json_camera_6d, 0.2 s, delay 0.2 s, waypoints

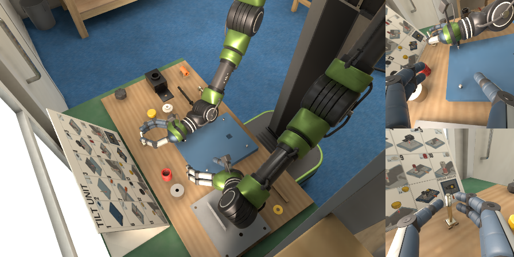R -172 21 975, -99 11 9, -5 -83 55, 22, tips 0 -20 145, 12 19 147, -12 19 147. L 35 120 879, -59 -26 76, 80 -25 54, 91, tips 0 55 146, 12 -53 147, -12 -53 147. Base. Camera 886, -4 -55 -83
{"right": {"position": [-0.172, 0.021, 0.975], "rotation": [-0.138, -0.541, -0.829, -0.046, -0.833, 0.551], "gripper": 0.022, "thumb": [0.000, -0.020, 0.145], "index": [0.012, 0.019, 0.147], "middle": [-0.012, 0.019, 0.147]}, "left": {"position": [0.035, 0.120, 0.879], "rotation": [-0.049, -0.933, -0.356, 0.805, -0.248, 0.539], "gripper": 0.091, "thumb": [0.000, 0.055, 0.146], "index": [0.012, -0.053, 0.147], "middle": [-0.012, -0.053, 0.147]}, "base": [0.000, 0.000, 0.000]}

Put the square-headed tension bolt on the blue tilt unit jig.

{"right": {"position": [-0.173, 0.022, 0.975], "rotation": [-0.140, -0.545, -0.827, -0.037, -0.831, 0.555], "gripper": 0.000, "thumb": [0.000, -0.008, 0.146], "index": [0.012, 0.006, 0.147], "middle": [-0.012, 0.006, 0.147]}, "left": {"position": [0.035, 0.120, 0.879], "rotation": [-0.054, -0.932, -0.357, 0.804, -0.253, 0.539], "gripper": 0.091, "thumb": [0.000, 0.055, 0.146], "index": [0.012, -0.054, 0.147], "middle": [-0.012, -0.054, 0.147]}, "base": [0.000, 0.000, 0.000]}
